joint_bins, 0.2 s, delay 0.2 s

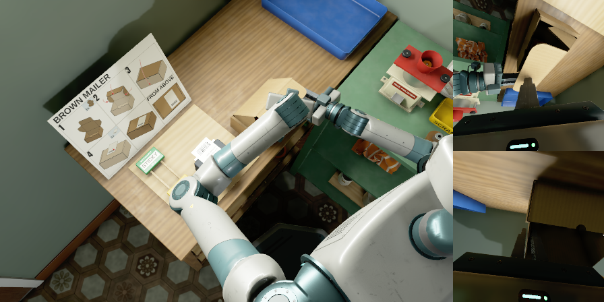R joints -13 33 -16 112 -16 -17 43, 580 -281 962, 94 21 -25, -22 97 -2, 14. L joints 49 2 -74 109 29 -85 39, 519 -203 1050, 37 -44 -81, 76 65 -1, 0. Torso joints 913. Base. Camera 187 300 2069, 28 -22 -93, -60 -80 1

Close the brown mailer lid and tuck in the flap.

124 129 130 131 128 128 128 52 128 128 128 128 128 128 128 0 128 128 128 128
